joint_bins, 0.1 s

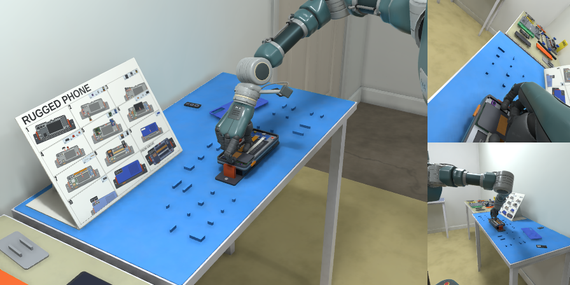R joints 79 64 -106 104 97 -32 -29, 485 -174 39, -1 1 -100, 50 87 0, 26, tips 17 18 107, 17 75 108, 6 43 69, -10 41 60, -22 41 54. Torso joints 703. Base. Camera 456 1052 799, 7 -86 -50, -100 -6 -3

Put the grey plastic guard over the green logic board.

129 130 130 130 130 127 127 71 128 128 128 128 128 128 128 128 128 128 128 128 128 128 128 128 128 128 128
